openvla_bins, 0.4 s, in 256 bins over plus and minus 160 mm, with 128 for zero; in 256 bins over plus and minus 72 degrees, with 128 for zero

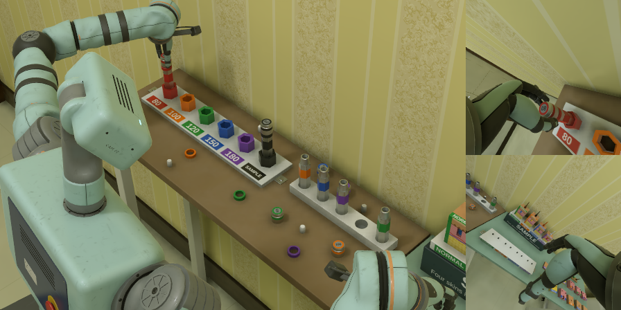R 252 234 1073, 5 74 67, 82 -41 39, 81, tips 13 -10 103, 18 89 104, 3 90 105. L -168 -239 1922, 6 74 67, 31 63 -71, 32, tips 13 -17 105, 20 -62 105, 5 -62 105. Base. Camera 1237, -5 -74 -67

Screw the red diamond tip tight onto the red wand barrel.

128 128 128 128 128 128 255 128 128 128 128 128 128 128 128 128 128 128 128 127 123 124 102 128 128 128 128 128 128 128 128 128 128 128 128
